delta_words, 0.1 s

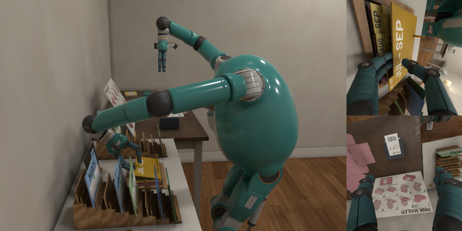R -57 209 1658, -1 100 0, -3 0 -100, 126, tips 0 -75 146, 12 74 147, -12 74 147. L -133 507 1081, 73 68 8, 68 -73 8, 17, tips 0 3 142, 12 -31 150, -12 -31 150. Base. Camera 576, 0 28 96, 100 -1 0

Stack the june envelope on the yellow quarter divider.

L right 0 close 1t500499500i500499500m500499500
